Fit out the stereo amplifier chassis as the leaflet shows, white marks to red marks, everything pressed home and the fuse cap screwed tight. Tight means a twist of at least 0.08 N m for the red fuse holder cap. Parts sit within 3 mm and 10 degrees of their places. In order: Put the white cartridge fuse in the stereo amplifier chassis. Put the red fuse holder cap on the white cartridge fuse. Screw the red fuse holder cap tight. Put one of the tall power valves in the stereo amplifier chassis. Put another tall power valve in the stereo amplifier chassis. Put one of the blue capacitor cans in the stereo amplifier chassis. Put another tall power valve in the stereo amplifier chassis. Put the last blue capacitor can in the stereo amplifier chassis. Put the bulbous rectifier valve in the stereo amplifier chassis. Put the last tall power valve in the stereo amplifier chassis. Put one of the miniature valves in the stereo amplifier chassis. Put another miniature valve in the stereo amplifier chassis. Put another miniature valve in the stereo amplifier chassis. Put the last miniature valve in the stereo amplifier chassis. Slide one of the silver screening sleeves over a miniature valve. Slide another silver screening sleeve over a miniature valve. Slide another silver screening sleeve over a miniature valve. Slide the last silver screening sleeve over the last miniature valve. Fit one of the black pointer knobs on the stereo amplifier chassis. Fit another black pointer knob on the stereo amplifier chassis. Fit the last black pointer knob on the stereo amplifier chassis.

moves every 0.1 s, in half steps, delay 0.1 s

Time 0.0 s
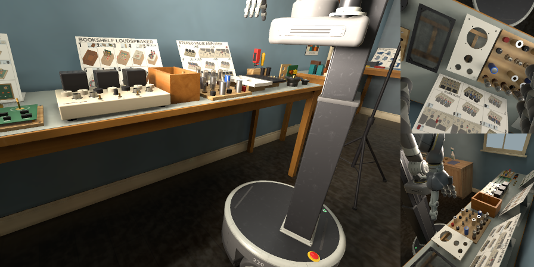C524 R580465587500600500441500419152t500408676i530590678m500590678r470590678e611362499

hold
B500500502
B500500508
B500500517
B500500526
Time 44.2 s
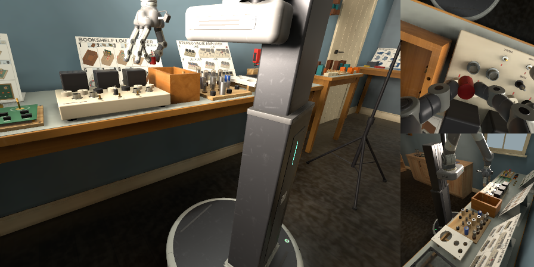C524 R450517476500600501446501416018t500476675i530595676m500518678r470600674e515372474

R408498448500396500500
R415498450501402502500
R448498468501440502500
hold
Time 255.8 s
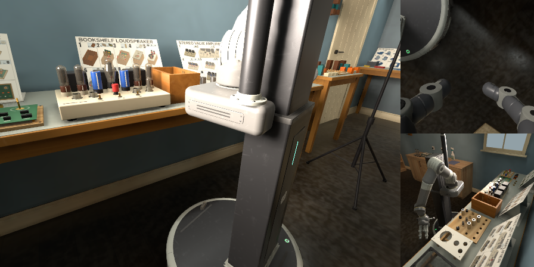C524 R622603496500600500533500595044t500465676i530625657m500533678r470622660e572449493

R500540500e500540500
R500538500e500538500
R500536500e500538500
R498538501e500538500
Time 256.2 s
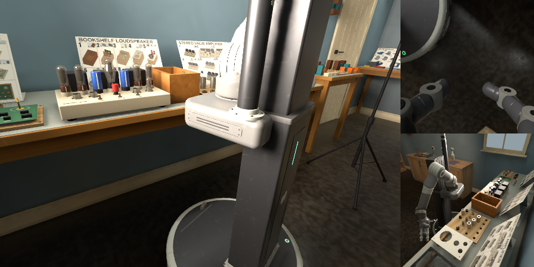C524 R623612496500600500533500595044t500465676i530625657m500533678r470622660e572458493

R500540500e500540500
R499540498e500540500
R500538500e499538498
R500540500e500540500
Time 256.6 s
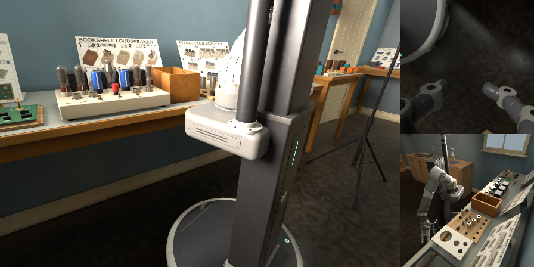C524 R622621496500600500533500595044t500465676i530625657m500533678r470622660e572466493

R500540500e500540500
R500538500e500540500
R500538500e500538500
R500538500e500538500
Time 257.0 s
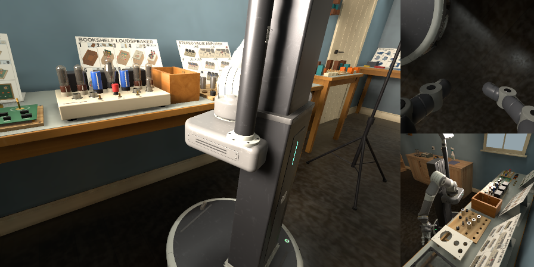C524 R622629496500600500533500595044t500465676i530625657m500533678r470622660e572475493

R500538500e499538498
R500542500e500542500
R500542500e500542500
R500538500e497540499
